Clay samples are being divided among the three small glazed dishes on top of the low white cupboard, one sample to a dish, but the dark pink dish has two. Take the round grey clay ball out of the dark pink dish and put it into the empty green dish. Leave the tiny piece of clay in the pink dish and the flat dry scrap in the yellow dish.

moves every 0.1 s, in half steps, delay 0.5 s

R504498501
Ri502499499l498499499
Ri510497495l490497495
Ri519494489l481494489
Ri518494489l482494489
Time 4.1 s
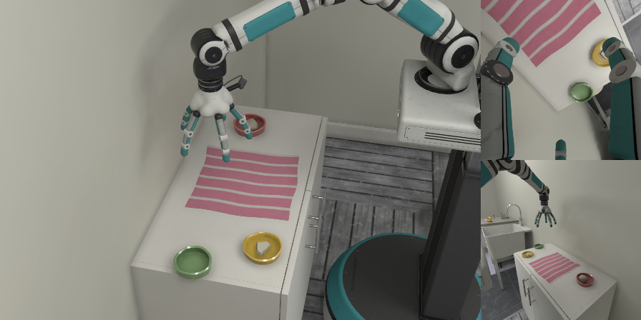C539 R480722548500600500477500403158t500410647i585472647m553573647r447573647l415472647e573632582

Ri516495489l484495489
Ri512496491l488496491
hold
R501496503
hold
R505500510500502500500t500504500m498497500r502497500
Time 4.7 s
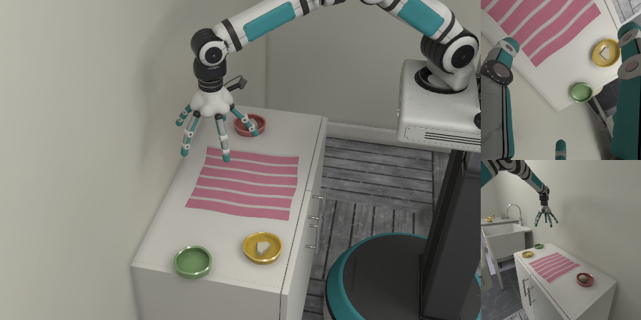C539 R481722548500600500477500403158t500410647i603466637m553573647r447573647l397466637e573632582

R508504520499506502500t500507500m496494500r504494500
R512510538499514502500t500510500m494492500r506492500
R516514558500522500500t500510500m494492500r506492500
R519522579500526500500t500509500m494492500r506492500
R521526592500528500500t500507500m494491500r506491500
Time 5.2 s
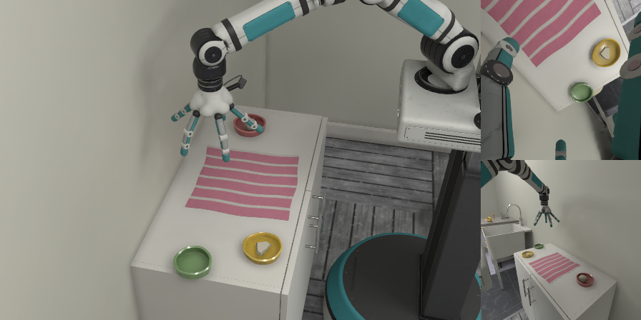C539 R481722549500600500477500403158t500411647i613463629m552572647r448572647l387463629e573632582

R523530597500528500500t500505500m494491500r506491500
R525530598500528500500t500505500m494491500r506491500
R525530598500528500500t500506500m493491500r507491500
R525528600500528500500t500507500m493491500r507491500
R525530600500528500500t500508500m493491500r507491500
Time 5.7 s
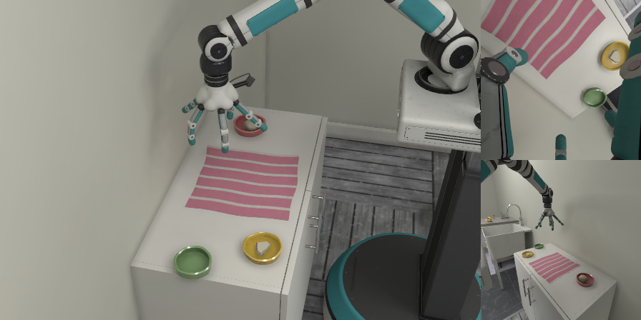C539 R484727563500600500461500408134t500425647i613463629m544561647r456561647l387463629e576628587

R525530600500528500500t500508500m493491500r507491500
R525530598502530501500t500508500m493491500r507491500
R523530597502530501500t500508500m493491500r507491500
R523532597501528498500t500509500m497495500r503495500
R525534600501528498500t500510500m497495500r503495500
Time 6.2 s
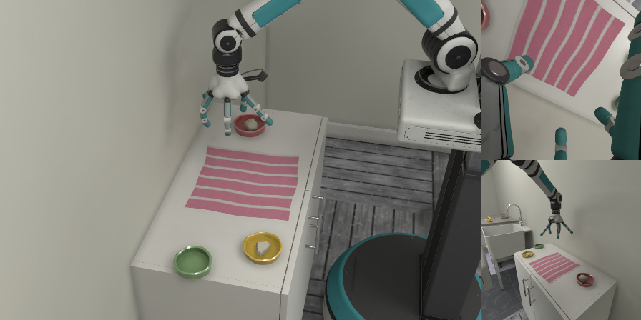C539 R490735589500600499438499421105t500434647i613463629m534547647r466547647l387463629e579623598

R523536597502528501500t500510500m498496500r503496500
R524538595502528501500t500511500
R524540595500528500500t500506500
R523542593500530500500t500502499m498498499r501498499
R522548590502530501500t500502500m499500500r500500499
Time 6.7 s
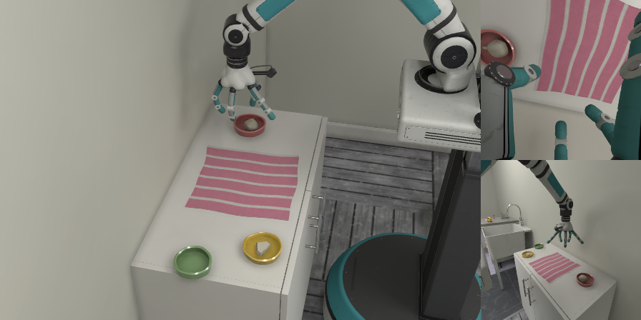C539 R496744614500600499420500441078t500447647i613463629m526536647r474536647l387463629e579622608

R520554588502528501500t500502500
R518558576500526500500r499501500
R516560558500526500500
R512552538502522501500
R509538518502516501500
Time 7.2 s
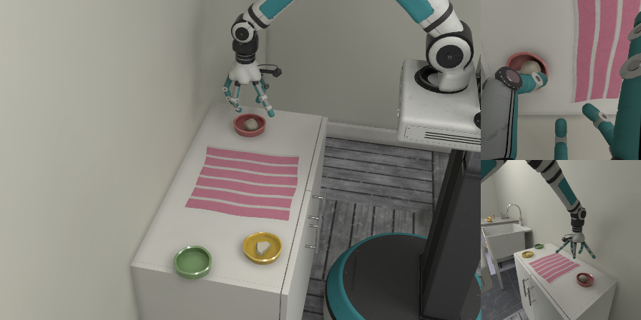C539 R502757642500600500406500467064t500458647i613463629m523532647r477531646l387463629e576627622

R502520505
hold
R502498501499502502500
hold
R502498501500500500500
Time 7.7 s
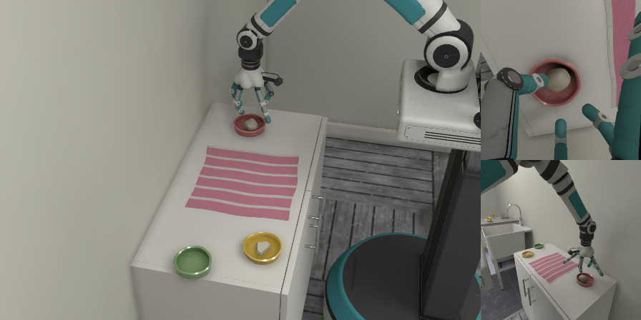C539 R505771655500600500401500486064t500460647i613463629m523533647r476532646l387463629e572635630

hold
Rt500501500m500499500
R502506501t500504500m498496500r502498501
R503516503t500506500m497495500r503497501
R502532505t500506500m497495500r503496500
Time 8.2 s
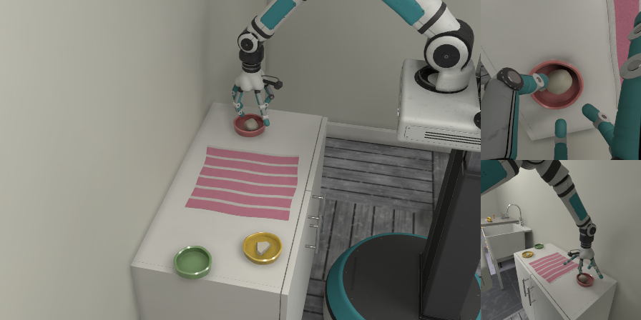C539 R505772655500600500401500489064t500460647i613463629m523533647r476532646l387463629e571636630

R502548505t500505500m497496500r503495500
R502552505t500503499m498498499r502497499
R501542503t500505498i497501503m497496498r503496498l503501503
R502528501t500503500i500501500m498497500r502498500l500501500
R503522499t500503501i500500499m498497501r502497501l500500499
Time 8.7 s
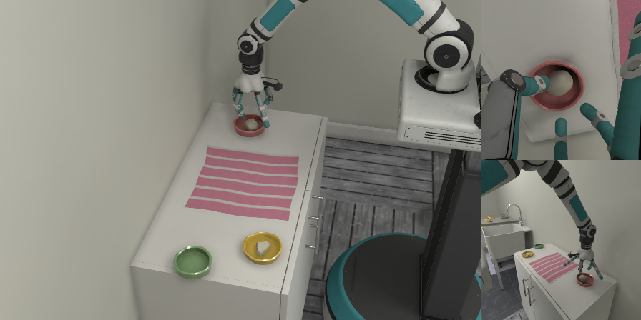C539 R505776656500600500401500489055t500466647i613463629m521528647r479530647l387463629e570639631

R502514501t500503501m498497501
Rt500504500m497496500r503496500
Rt500505500m496495500r504495500
Rt500503499r504495499
Rt500501499m498498499r504494499
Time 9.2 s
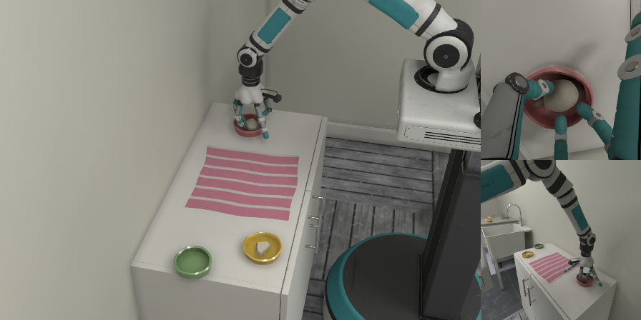C539 R505786656500600500401500489044t500471646i611464631m518524646r482526646l389464631e566645633

Rr503495498
Rt500506498i503499497m495495497r504495497l497499497
Rt500508498i501500499m495494498r505494497l499500499
Ri499500501l501500501
Ri498501502l502501502
Ri498501501m495495497l502500501
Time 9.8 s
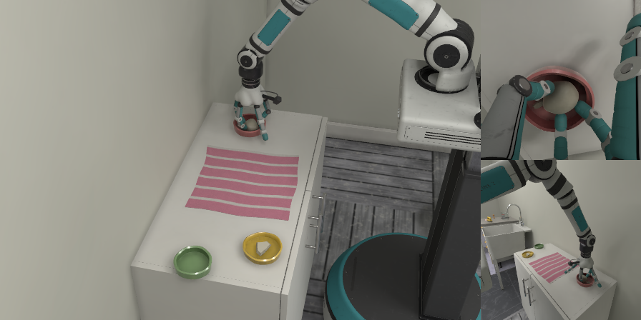C539 R505787656500600500401500489040t500472647i609465633m517522648r483523648l391465633e565646633

Rt500507497
R504494501i499500501l501500501
R504484501i495501503l504502503
R503466497
R501444492i497501502l502501502
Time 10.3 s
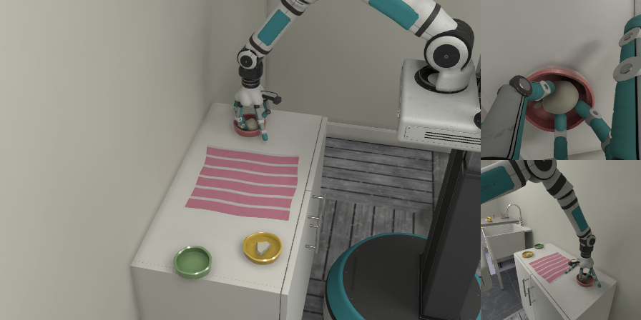C539 R505787656500600500401500489039t500473647i606465635m517522648r483522648l394465635e565646633

R495434471i497501502l502501501
R488434443499498502500
R482450418l500500499
R478468404499496502500l502500501
R478486397497494503500l503501502
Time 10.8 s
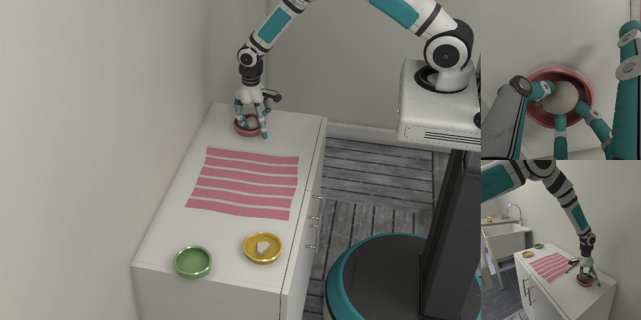C539 R505784656500600500401500489039t500473647i601467639m516522647r483522648l398467638e567643632

R478494397496494505500l503501502
R476496399496494505500
R477496397497494503500
R478496397499494504500
R478496397498494506500
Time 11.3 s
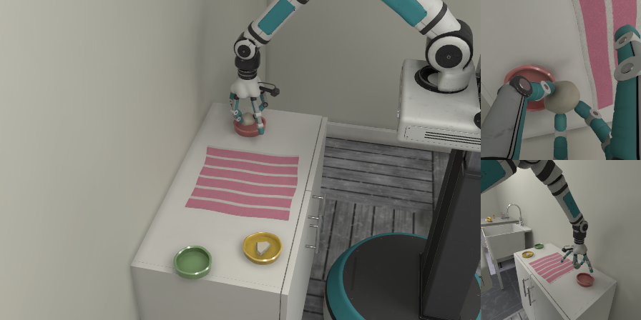C539 R501770640499600500401499487039t500473647i598468640m516522647r483522648l400468639e570634622

R478496397496494505500
R478498399496494505500
R478498399496494505500
R478496397496494505500
R478496397499494504500
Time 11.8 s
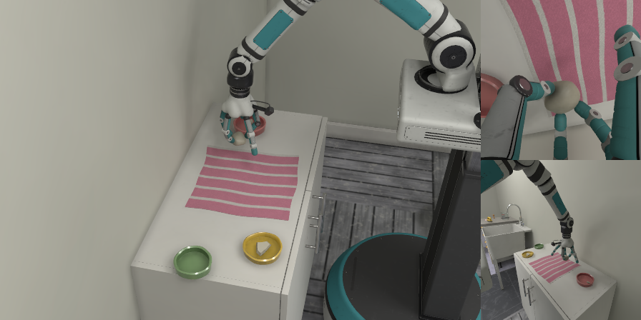C539 R493770609495600498402495481039t500473647i598468641m516522647r483522648l403468641e568634606

R478498397499492504500
R478496397496492505500
R478496399496494505500
R478496399498494506500
R478496397498494506500
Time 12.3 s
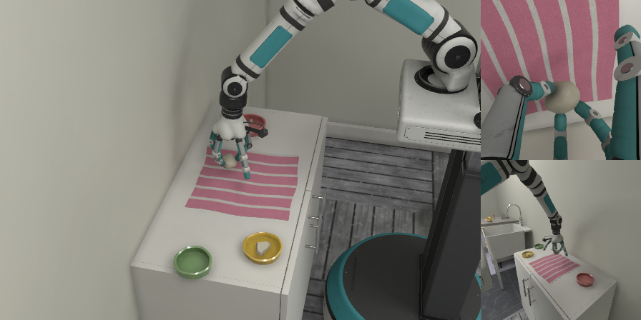C539 R487770584491600495403490476039t500473647i598468641m516522647r483522648l403468641e566637596

R477496397498494506500
R478496399498494506500
R478496399496494505500
R478496397496494505500
R478498397498494506500
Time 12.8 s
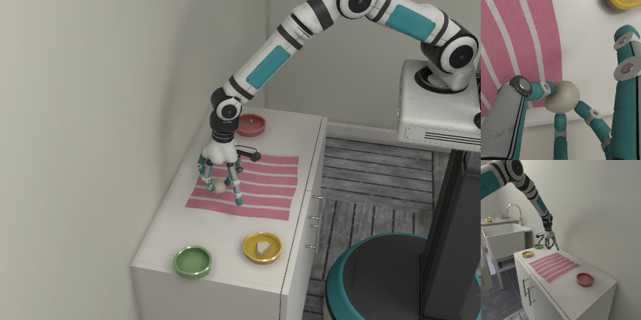C539 R481770556488599494405487471039t500473647i598468641m516522647r483522648l403468641e565643583

R477502401498494506500
R480508412498494506500
R483514428498494506500
R487518451
R492518474499496504500
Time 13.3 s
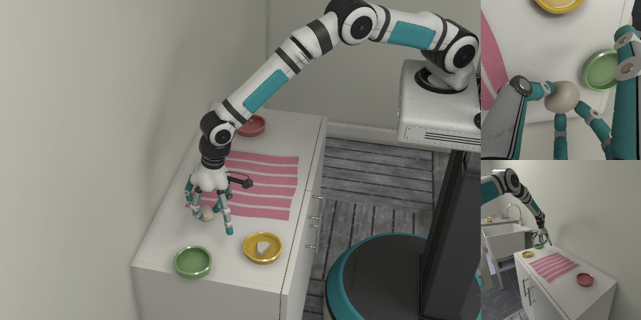C539 R474769528485598491408483466039t500473647i598468641m516522647r483522648l403468641e563654571

R497512490
hold
R503498503
hold
hold
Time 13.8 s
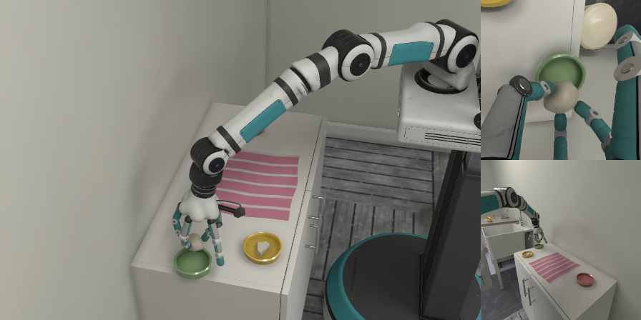C539 R468773506481598490410479461039t500473647i598468641m516522647r483522648l403468641e562675561

hold
hold
R505494504
hold
hold
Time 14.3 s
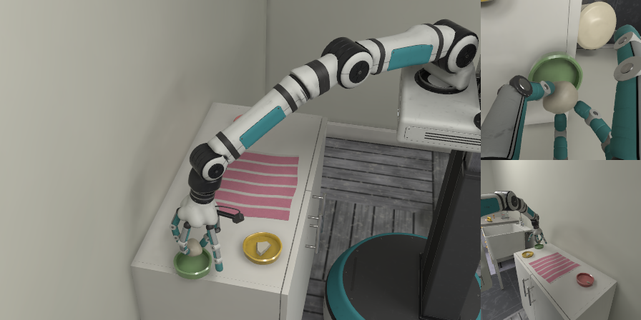C539 R467775506480598490411478460039t500473647i598468641m516522647r483522648l403468641e562676560

hold
R502508501498500499500
R500520500499500497500
R496534501
R494540498
R496538499500500500500
R499526497
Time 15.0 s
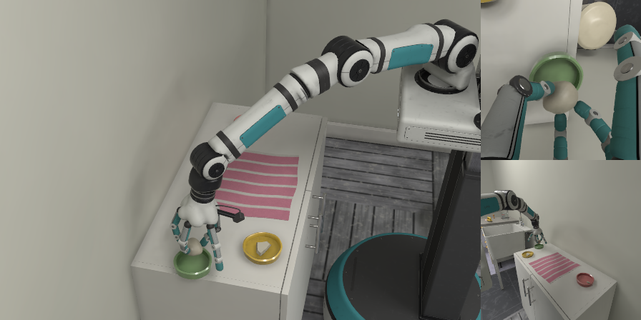C539 R468774506480598490411478460039t500473647i598468641m516522647r483522648l403468641e562675561

R500516500
R502512501
hold
hold
R504500501
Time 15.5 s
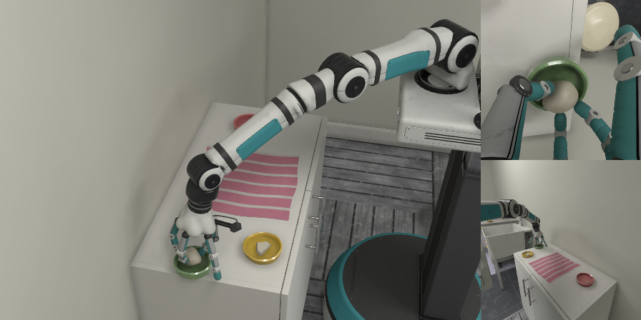C539 R466784505482598489410479460039t500473647i598468641m516522647r483522648l403468641e561687560

hold
hold
R503496503
hold
hold
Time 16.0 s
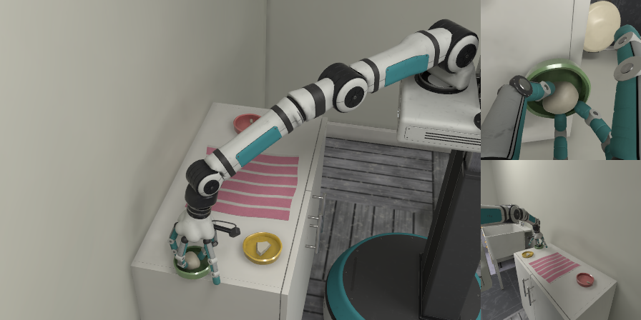C539 R465786505482598489411479460038t500474647i598468641m516522647r483522648l403468641e561693560

hold
hold
hold
hold
hold
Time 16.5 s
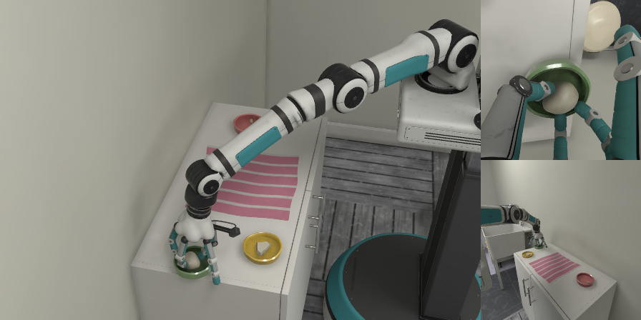C539 R465786505482598489410479460038t500474647i598468641m516522647r483522648l403468641e561693560

hold
Rt500505498i501500499m496495498r504496497l498499499
Rt500501499i507498495m498498498r502498498l492497495
Rt500497500i512496491m501502499r500501499l488496491
Rt500497500i513496490r499502499l489496491
Rt500497500m501503500l491497493
Rm501502500
R506490502
R507482505
R511464506t500501500
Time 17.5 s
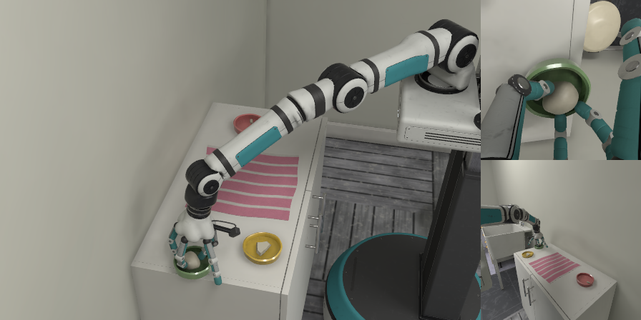C539 R465786505482598489410479460041t500472647i606465635m517523647r483523647l394465635e561693560

R514444509t500500499
R516422510t500496500m502503500r498503500
R521408512t500492500m504506500r496506500
R519408511t500491500m505507500r495508500
R518418510t500494500
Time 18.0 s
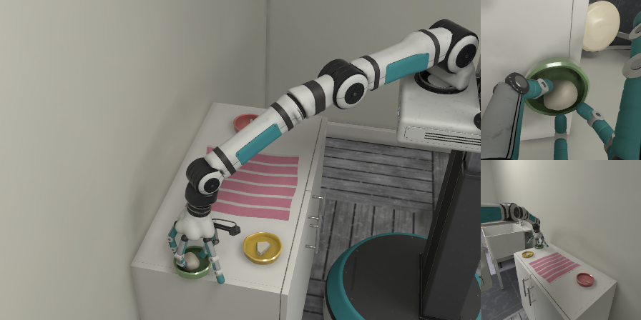C539 R466785505482598489411479460045t500469647i612464630m518525647r482524646l388463630e561690560

R514440509
R510458508
R507476505
hold
hold
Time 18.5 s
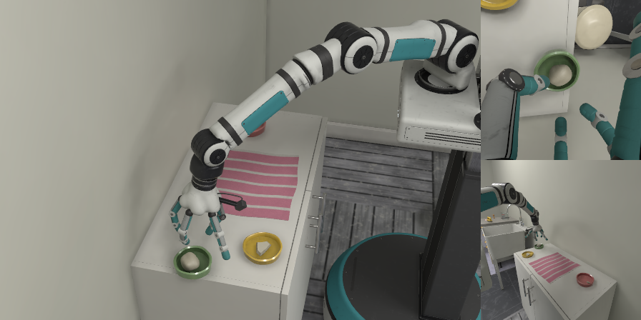C539 R470764507481598489411479461060t500461647i612464630m522530647r478530646l388463630e563667562

hold
hold
hold
hold
hold
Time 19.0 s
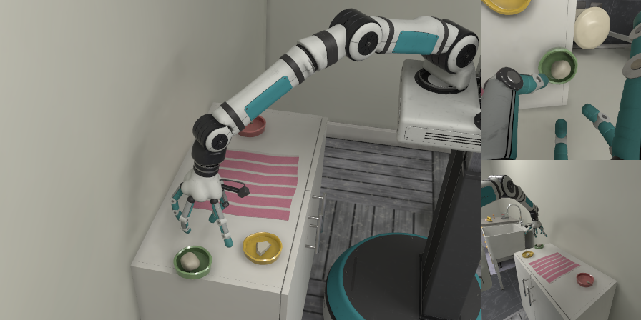C539 R471756508482598489411479461064t500460647i612464630m523532647r477533646l388463630e565659563

hold
hold
hold
hold
hold
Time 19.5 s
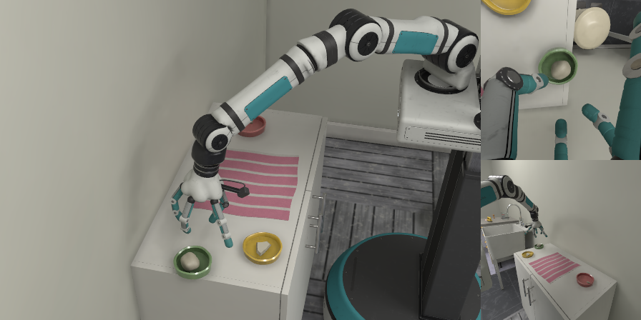C539 R471756508482598489411479460064t500460647i612464630m523532647r477533646l388463630e565659563

hold
hold
hold
hold
hold
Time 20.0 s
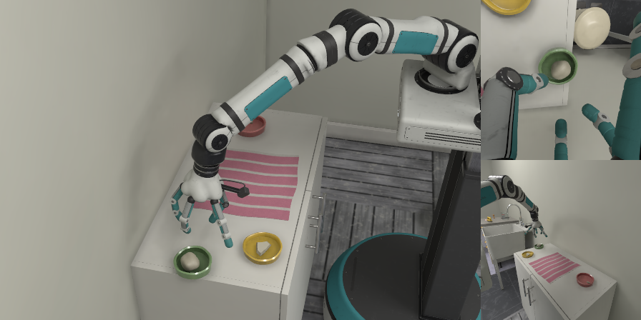C539 R471756508482598489411479460064t500460647i612464630m523532647r477533646l388463630e565659563

done
